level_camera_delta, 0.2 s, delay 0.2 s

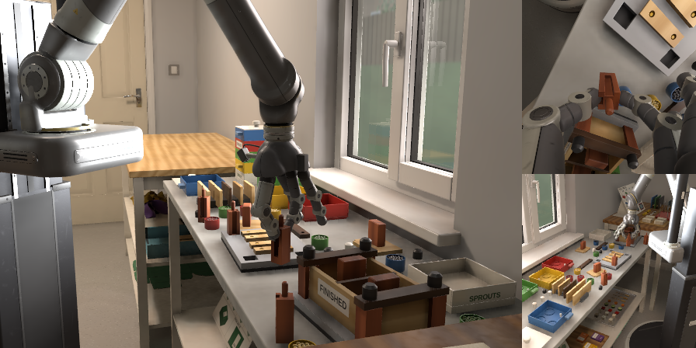R 41 294 1010, 3 100 3, 66 -4 75, 20, tips 0 -23 175, 30 97 176, 0 20 177, -30 99 175. Base. Camera 1176, 0 18 98, 100 0 0

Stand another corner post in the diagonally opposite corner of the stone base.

R540498590501547499485t500525489i500498501m500462480r500500500 B500500500
